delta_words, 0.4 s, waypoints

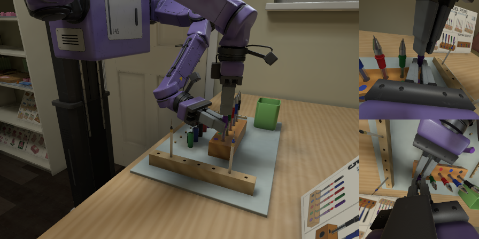R 124 190 555, 0 100 0, 12 0 99, 11. L 119 239 560, 73 20 -65, -66 0 -75, 12. Base. Camera 333, 1 37 93, 100 -2 0

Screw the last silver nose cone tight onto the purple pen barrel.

R right 0 tipnear 1 cw 46 close 11 L left 1 tipaway 0 close 12 B500500500
